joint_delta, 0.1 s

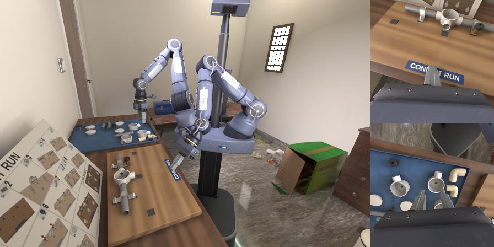R joints 3 -27 -61 132 -43 49 -1, 93 -451 105, 1 0 -100, 63 78 1, 39. L joints -81 74 -47 115 -39 -32 64, 414 -149 35, 50 -46 -73, -67 -74 1, 0. Torso joints 533. Base. Camera 1002 16 478, -91 -19 -36, -22 98 4

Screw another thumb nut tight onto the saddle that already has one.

R509397457467430579269500 L513501517498475519510501 T498 B500500500
